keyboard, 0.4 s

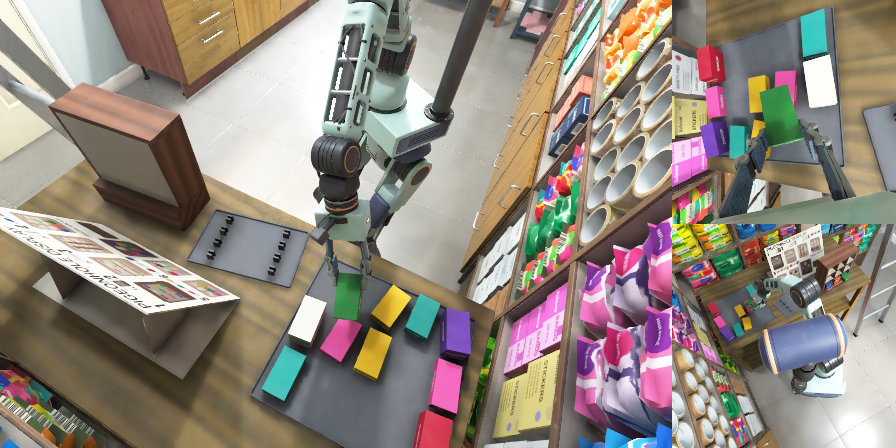R 76 674 333, 17 91 -37, -94 26 22, 52. Base. Camera 1656, 6 82 57, 100 -7 0

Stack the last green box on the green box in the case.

> a49 r7 w86 i2 q2 l4 x2
